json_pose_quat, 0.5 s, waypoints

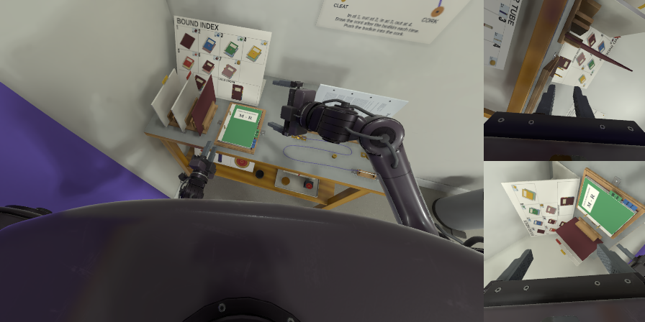R 502 -65 280, 67 56 -50, -60 0 -80, 110. L 471 154 52, 98 -19 -4, 10 35 93, 30. Base. Camera 114 4 706, 42 3 -91, 8 -100 0
{"right": {"position": [0.502, -0.065, 0.280], "rotation": [0.487, -0.696, 0.515, -0.118], "gripper": 0.110}, "left": {"position": [0.471, 0.154, 0.052], "rotation": [0.608, 0.462, 0.553, 0.334], "gripper": 0.030}, "base": [0.000, 0.000, 0.000]}

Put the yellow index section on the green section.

{"right": {"rotation": [0.486, -0.696, 0.515, -0.118]}, "left": {"position": [0.491, 0.276, 0.062], "rotation": [0.688, 0.268, 0.655, 0.162], "gripper": 0.029}}
